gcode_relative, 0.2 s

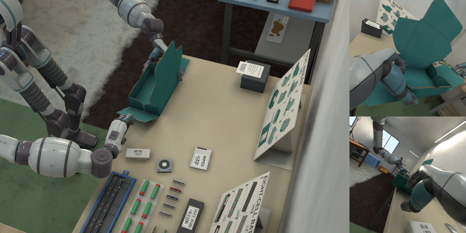R 612 -285 885, 2 62 -78, 0 78 62, 56, tips 21 20 154, 30 96 154, 6 96 155. L 615 82 867, -4 -87 -50, -100 6 -4, 101, tips 20 11 151, 30 -52 80, 12 -169 142. Base. Camera 1212 -1197 2352, -23 57 -79, 94 34 -3

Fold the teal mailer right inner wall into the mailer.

T1 G91 G1 X-0.1 Y0.8 Z0.6 A0.0 B0.0 C0.0 S55.8
T1 M100 (middle) 0.1 -1.3 0.2
T2 G91 G1 X0.0 Y0.0 Z0.0 A0.0 B0.0 C0.0 S86.9
T2 M100 (thumb) 0.4 -3.4 1.2
